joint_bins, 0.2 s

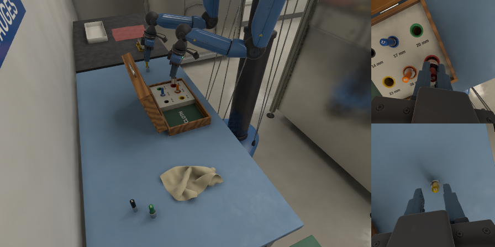R joints 18 -8 109 0 -86 0, 427 -328 95, 25 -8 -97, -30 -95 0, 36. L joints -43 0 104 0 -89 0, 385 -62 110, 20 -17 -96, -68 -74 -1, 13. Torso joints 803. Base. Camera 810 824 691, -35 -63 -69, -87 50 -1

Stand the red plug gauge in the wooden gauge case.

130 130 111 128 141 128 98 129 129 115 130 138 129 0 128 128 128 128
